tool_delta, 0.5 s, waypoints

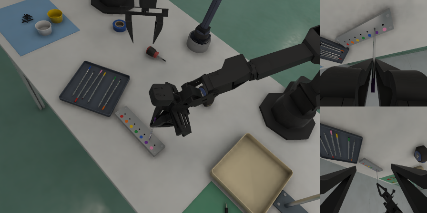R 18 543 603, 5 82 -58, 100 1 10, 66. L 59 585 309, -59 80 -15, 25 1 -97, 3. Camera 713, 11 84 53, 99 -14 0

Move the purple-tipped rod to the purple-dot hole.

R500500500500500500500 L498499497499501501497
